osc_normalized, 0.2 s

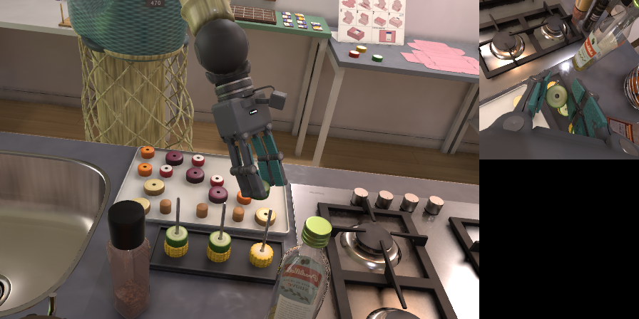R 1035 -88 180, 54 15 -82, 27 -96 0, 40. Base. Camera 1476 -419 592, -70 44 -56, 46 88 11

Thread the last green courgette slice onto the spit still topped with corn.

[0.027, 0.009, -0.001, 0.000, 0.000, 0.000, 0.31, 0.000, 0.000, 0.000]
